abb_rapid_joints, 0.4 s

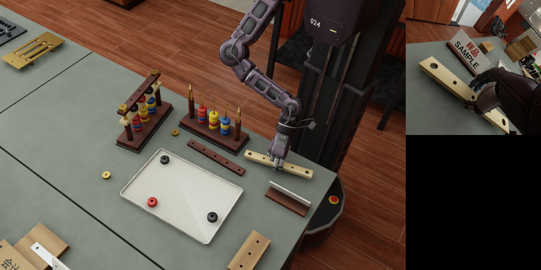R joints 43 15 -107 98 -1 -70 89, 341 76 30, 0 0 -100, 93 36 0, 22, tips 13 21 104, 21 56 105, 5 56 105, -8 34 49, -18 33 44. Torso joints 820. Base. Camera 1062 458 1061, -46 -48 -75, -72 70 -1
MoveAbsJ [42.8,14.8,-106.8,97.9,-0.5,-69.6,89.3], vmax, fine, tool0;
g_MoveTo 22.1;
Set_thumb [12.6,21.4,104.2];
Set_index [20.5,55.9,105.4];
Set_middle [4.8,56.3,105.0];
Set_ring [-7.9,34.0,48.8];
Set_little [-17.6,33.4,44.1];
Set_torso [820.0];
Set_base [0.0,0.0,0.0];

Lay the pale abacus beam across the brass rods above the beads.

MoveAbsJ [51.3,22.5,-102.5,115.9,8.2,-79.8,86.8], vmax, fine, tool0;
g_MoveTo 7.5;
Set_thumb [15.6,49.1,92.7];
Set_index [18.2,40.3,100.3];
Set_middle [4.4,41.7,99.0];
Set_ring [-8.4,34.5,47.9];
Set_little [-17.3,33.4,44.0];
Set_base [0.0,-0.2,0.0];
